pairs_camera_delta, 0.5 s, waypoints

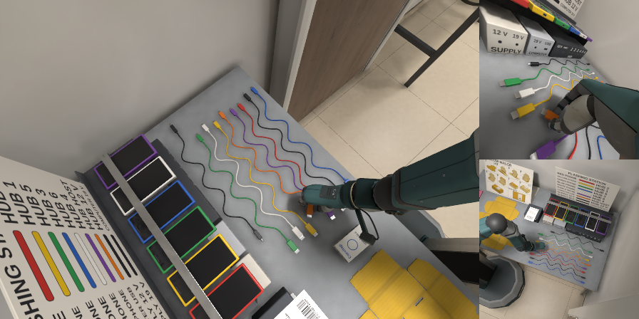R 192 130 689, -1 43 90, -92 -36 16, 6, tips 13 30 125, 16 57 125, 6 44 66. Base. Camera 719, -5 -31 -95

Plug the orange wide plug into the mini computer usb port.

position x=-4 y=-15 z=+11 rotation rx=-15.2 ry=-3.8 rz=+27.8 grip=-6 thumb thumb_x=+3 thumb_y=+11 thumb_z=-2 index index_x=+0 index_y=-4 index_z=-1 middle middle_x=+0 middle_y=+0 middle_z=+1 | base forward=+0 left=+0 turn_left=+0.0
